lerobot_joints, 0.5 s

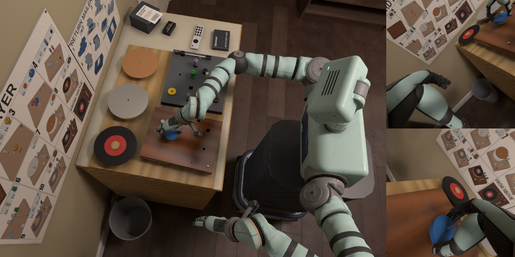R joints 94 28 -59 80 78 -93 82, 630 37 98, -1 0 -100, 96 26 -1, 51, tips 12 6 105, 20 70 106, 5 70 105. L joints 52 133 -33 133 112 -50 54, 430 359 192, 0 0 -100, -100 0 0, 81, tips 13 10 103, 18 -89 104, 3 -90 105. Torso joints 149. Base. Camera 521 422 1095, 2 -39 -92, -99 -16 4
{"right_j1.pos": 93.6, "right_j2.pos": 28.1, "right_j3.pos": -59.2, "right_j4.pos": 80.2, "right_j5.pos": 78.4, "right_j6.pos": -93.4, "right_j7.pos": 82.0, "right_grip.pos": 64, "right_thumb_x.pos": 12.4, "right_thumb_y.pos": 6.0, "right_thumb_z.pos": 104.7, "right_index_x.pos": 20.1, "right_index_y.pos": 69.8, "right_index_z.pos": 105.7, "right_middle_x.pos": 5.4, "right_middle_y.pos": 69.7, "right_middle_z.pos": 105.2, "left_j1.pos": 51.8, "left_j2.pos": 132.6, "left_j3.pos": -33.4, "left_j4.pos": 133.0, "left_j5.pos": 112.4, "left_j6.pos": -49.6, "left_j7.pos": 54.5, "left_grip.pos": 100, "left_thumb_x.pos": 12.7, "left_thumb_y.pos": 10.3, "left_thumb_z.pos": 103.3, "left_index_x.pos": 17.8, "left_index_y.pos": -89.0, "left_index_z.pos": 104.3, "left_middle_x.pos": 3.4, "left_middle_y.pos": -89.5, "left_middle_z.pos": 105.2, "t1.pos": 148.5, "forward.pos": 0.0, "left.pos": 0.0, "turn_left.pos": 0.0}

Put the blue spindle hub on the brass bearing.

{"right_j1.pos": 91.9, "right_j2.pos": 27.6, "right_j3.pos": -59.9, "right_j4.pos": 80.1, "right_j5.pos": 76.1, "right_j6.pos": -91.7, "right_j7.pos": 81.8, "right_grip.pos": 45, "right_thumb_x.pos": 12.7, "right_thumb_y.pos": 13.1, "right_thumb_z.pos": 104.6, "right_index_x.pos": 19.9, "right_index_y.pos": 67.0, "right_index_z.pos": 105.7, "right_middle_x.pos": 5.4, "right_middle_y.pos": 66.4, "right_middle_z.pos": 104.8, "left_j1.pos": 51.8, "left_j2.pos": 132.6, "left_j3.pos": -33.4, "left_j4.pos": 133.0, "left_j5.pos": 112.4, "left_j6.pos": -49.5, "left_j7.pos": 54.4, "left_grip.pos": 100, "left_thumb_x.pos": 12.7, "left_thumb_y.pos": 10.3, "left_thumb_z.pos": 103.3, "left_index_x.pos": 17.8, "left_index_y.pos": -89.0, "left_index_z.pos": 104.3, "left_middle_x.pos": 3.4, "left_middle_y.pos": -89.5, "left_middle_z.pos": 105.2, "t1.pos": 148.5, "forward.pos": 0.1, "left.pos": 0.1, "turn_left.pos": 0.0}
